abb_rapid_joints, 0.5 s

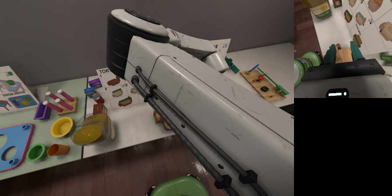R joints -30 91 114 105 -67 -102 23, 751 5 245, 15 62 -77, 98 -20 4, 46. Torso joints 517. Base. Camera 506 179 681, 47 -12 -87, -25 -97 0
MoveAbsJ [-30.1,91.2,114.0,105.2,-66.8,-102.1,22.7], vmax, fine, tool0;
g_MoveTo 45.8;
Set_torso [517.1];
Set_base [0.0,0.0,0.0];

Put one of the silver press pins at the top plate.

MoveAbsJ [-23.7,101.6,120.9,100.0,-70.0,-106.2,28.5], vmax, fine, tool0;
Set_torso [516.1];
Set_base [0.0,0.1,0.0];
